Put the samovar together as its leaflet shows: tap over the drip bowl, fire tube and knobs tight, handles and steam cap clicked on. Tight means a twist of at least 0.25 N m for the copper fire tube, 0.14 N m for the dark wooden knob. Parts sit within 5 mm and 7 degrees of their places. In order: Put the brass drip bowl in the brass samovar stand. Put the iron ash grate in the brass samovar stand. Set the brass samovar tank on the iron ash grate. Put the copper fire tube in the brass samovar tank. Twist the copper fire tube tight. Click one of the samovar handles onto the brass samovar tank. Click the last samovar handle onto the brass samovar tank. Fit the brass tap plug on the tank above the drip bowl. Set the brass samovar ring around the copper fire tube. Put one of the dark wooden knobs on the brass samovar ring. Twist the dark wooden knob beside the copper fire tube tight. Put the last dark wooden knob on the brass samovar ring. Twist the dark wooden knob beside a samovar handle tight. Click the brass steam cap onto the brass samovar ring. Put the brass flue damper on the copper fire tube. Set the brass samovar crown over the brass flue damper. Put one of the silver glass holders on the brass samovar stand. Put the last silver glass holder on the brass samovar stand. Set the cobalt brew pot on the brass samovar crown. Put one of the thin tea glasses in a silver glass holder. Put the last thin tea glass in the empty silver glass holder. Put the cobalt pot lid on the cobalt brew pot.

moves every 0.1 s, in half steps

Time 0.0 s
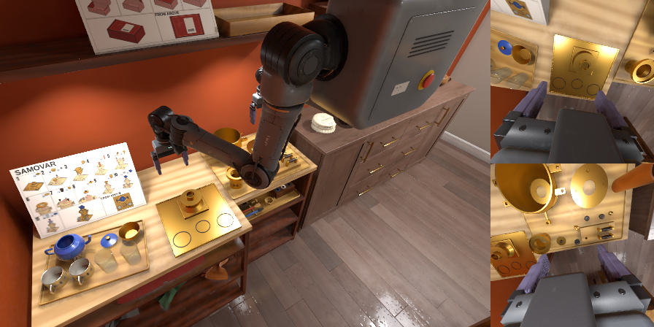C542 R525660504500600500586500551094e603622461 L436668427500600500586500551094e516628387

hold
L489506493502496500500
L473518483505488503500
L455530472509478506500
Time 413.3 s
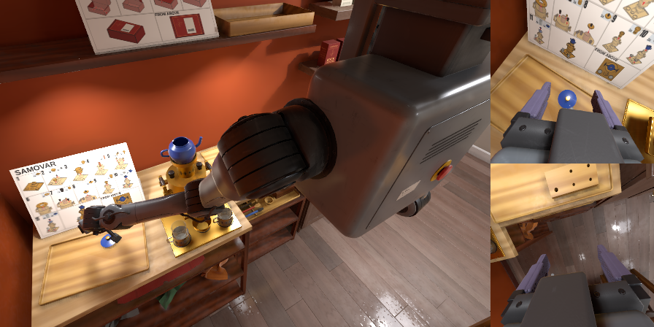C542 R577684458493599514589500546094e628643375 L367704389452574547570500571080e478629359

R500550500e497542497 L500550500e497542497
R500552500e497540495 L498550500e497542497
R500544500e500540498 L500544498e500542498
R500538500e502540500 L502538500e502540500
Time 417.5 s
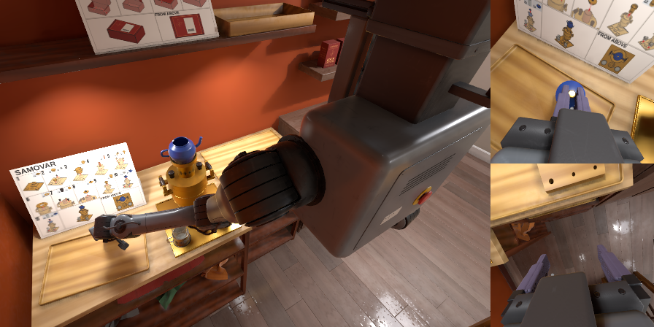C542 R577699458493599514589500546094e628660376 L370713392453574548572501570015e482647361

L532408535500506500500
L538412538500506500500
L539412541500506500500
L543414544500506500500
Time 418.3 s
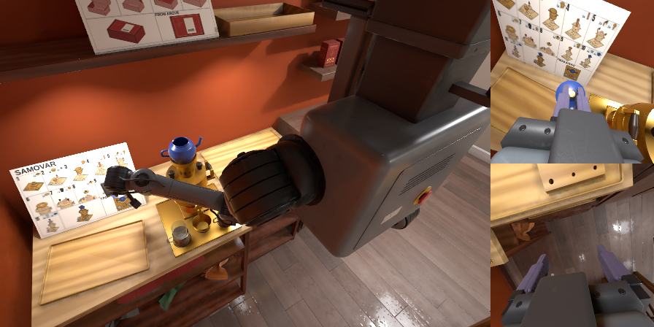C542 R577699458493599514589500546094e628660376 L388677409457574551577500564015e500647367

L543416544500506500500
L543416544500506500500
L544414546501508502500
L547416545501508502500
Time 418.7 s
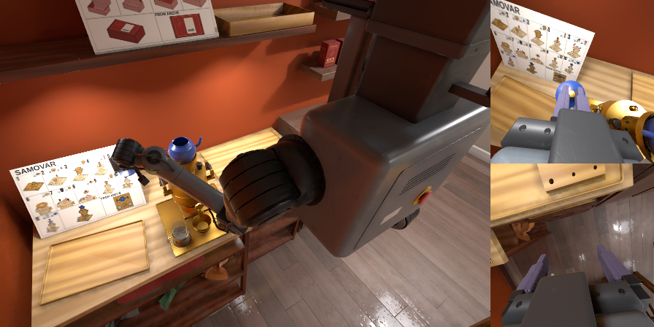C542 R577699458493599514589500546094e628660376 L398658418459574554580501560015e499650361

L549418545502506500500
L551420544502506500500
L553420542503506503500
L558422541505506503500
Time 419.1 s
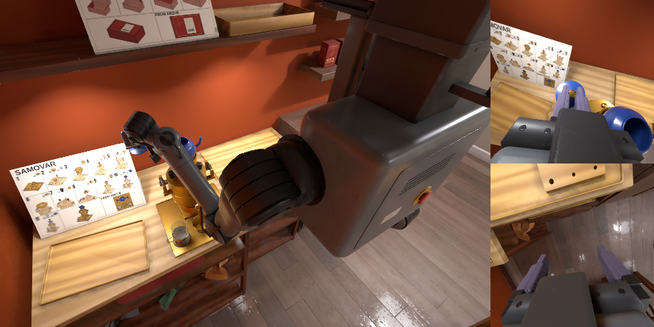C542 R577699458493599514589500546094e628660376 L411637429460571557582501557015e491652356

L562426540505508503500
L569432536503508503500e453492488
L575442531504506501500
L580466520504506501500
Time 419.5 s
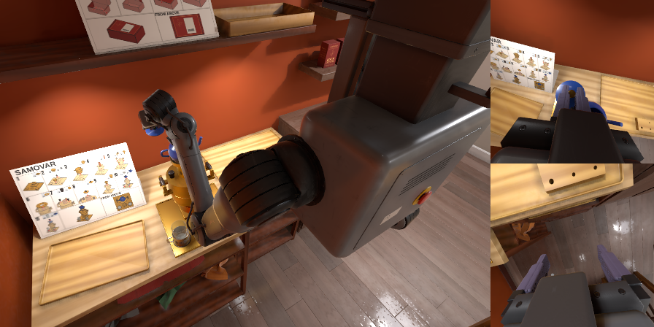C542 R577699458493599514589500546094e628660376 L427624436461569561585501553015e481651352

L582490510
L580514503497504497500
L568530500493506494500
L546540499491506494500
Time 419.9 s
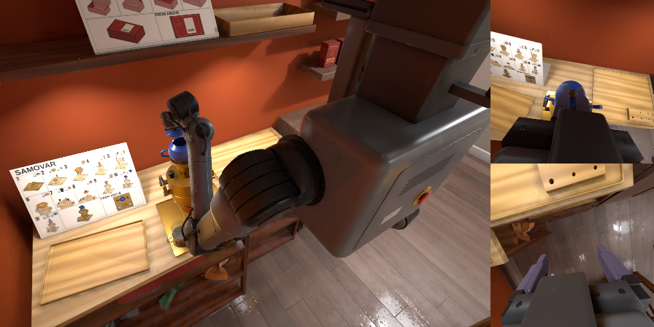C542 R577699458493599514589500546094e628660376 L443628437465571561587500549015e478652345

L525540500491504494500
L508526500
L502508500498500500500
hold
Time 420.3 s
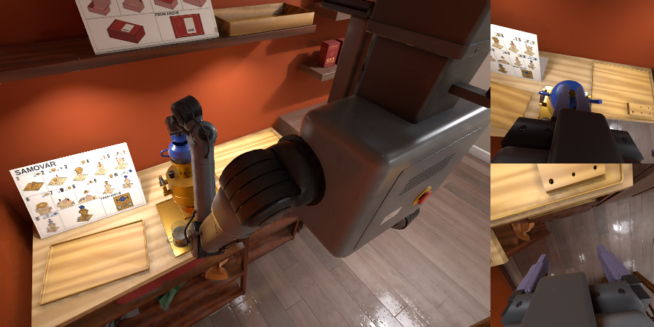C542 R577699458493599514589500546094e628660376 L445632437467574558587500548015e480653344

L498498500
hold
hold
L500502500
L500506500
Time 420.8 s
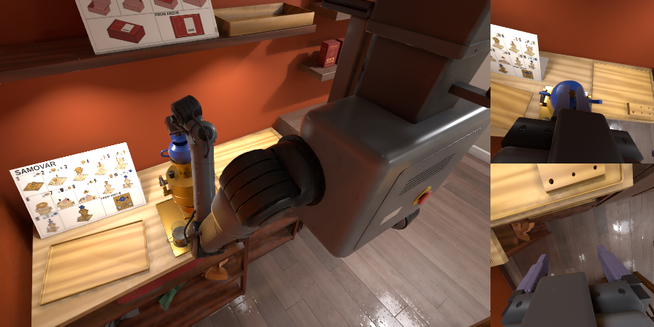C542 R577699458493599514589500546094e628660376 L445632437467574558587500549015e480653344

L500508498
L500510498
L502510499
L502510500498500500500
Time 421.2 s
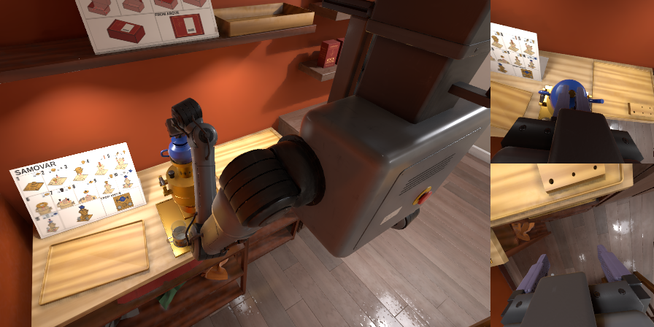C542 R577699458493599514589500546094e628660376 L445634437467574558587500549015e481654343

L500510500
L498508500
L500510500
L500510500
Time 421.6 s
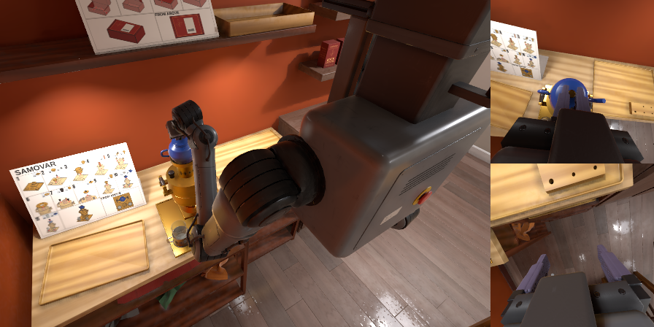C542 R577699458493599514589500546094e628660376 L445636437467575558587501549015e482654342

L500508500
hold
hold
L500502500500500500521
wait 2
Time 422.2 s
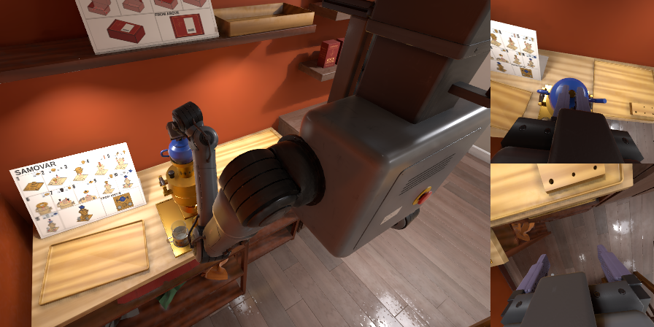C542 R577699458493599514589500546094e628660376 L445637437467574558587501549015e483655341

hold
hold
hold
hold
hold
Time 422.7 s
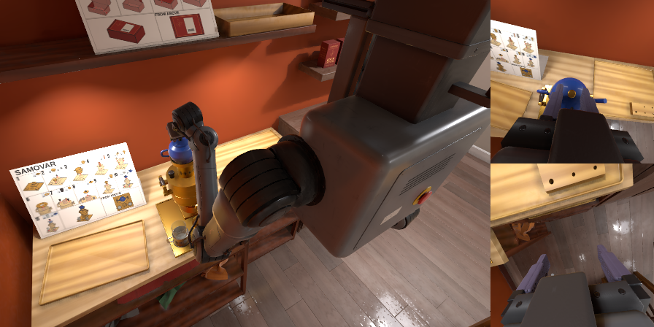C542 R577699458493599514589500546094e628660376 L445637437467575558587501549036e483655341

R500496500 L500496500
R500486500e500484500 L500484500e494482499
R500470500e498466500 L500468500e496464499
R500456500e500458500 L500456500e498456500
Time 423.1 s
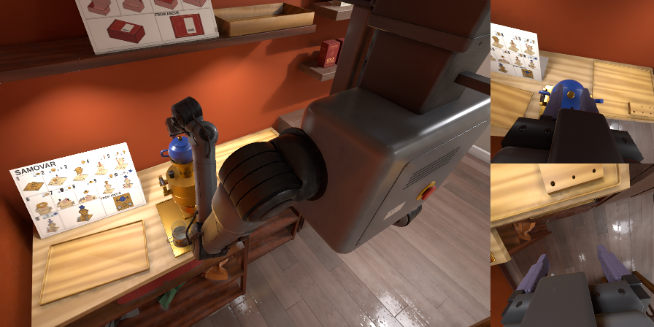C542 R577694458493599514589500546094e628656376 L445632437467575558587501548036e482651342

R500448500e503458505 L500448500e493456504
R500450500e503460505 L500450500e493456504
R500458502e500460500 L500458502e500460500
R500462500e500460500 L500462500e502460500
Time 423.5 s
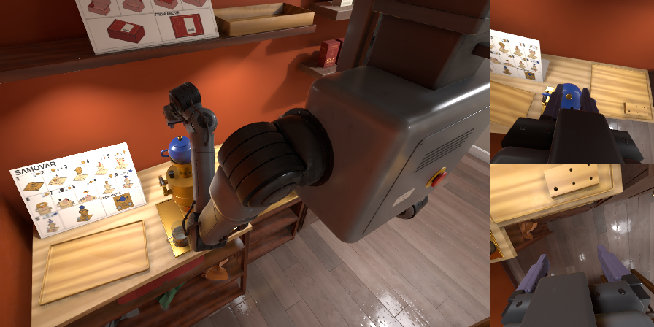C542 R577685458493599514589500546094e628647376 L445623437467575558587501549036e481641342

R500462500e500460500 L500462500e500460498
R500462500e499460498 L500462500e502460499
R500472500e495460495 L500472500e510464494
R500488500e497476495 L500488500e507480496
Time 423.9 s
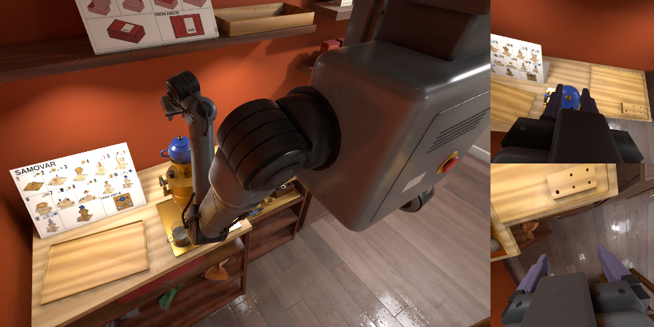C542 R577676458493599514589500546094e628638376 L445615437467575558587501549036e482633342

Le502494499
hold
hold
hold
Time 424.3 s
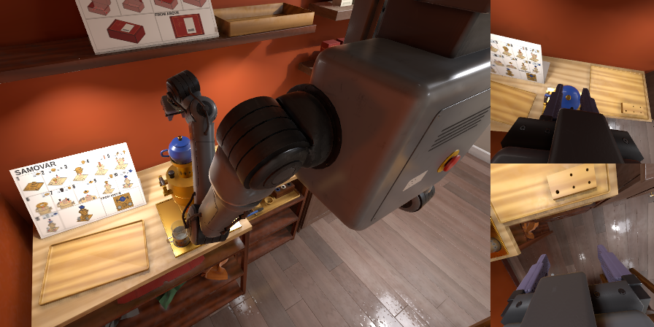C542 R577677458493599514589500546094e628638376 L445615437467575558587501549036e482632341

hold
hold
hold
hold
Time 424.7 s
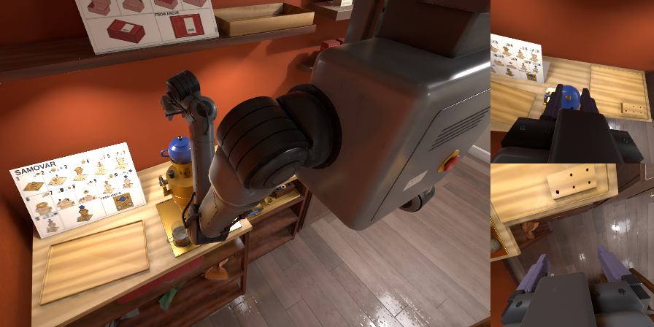C542 R577677458493599514589500546094e628638376 L445615437467575558587501549036e482632341

done
